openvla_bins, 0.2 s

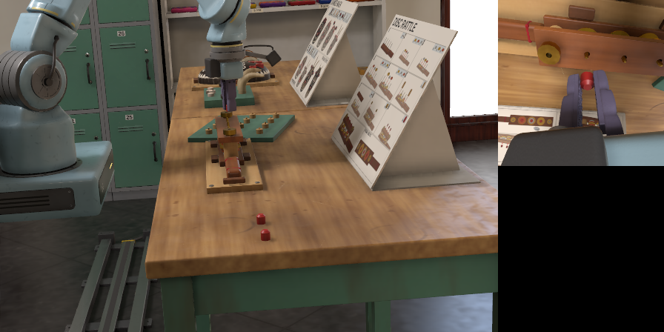R -36 -121 1636, 6 97 25, -39 -21 90, 13. Base. Camera 405, -6 -97 -25

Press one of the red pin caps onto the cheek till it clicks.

123 124 152 130 167 137 0 128 128 128
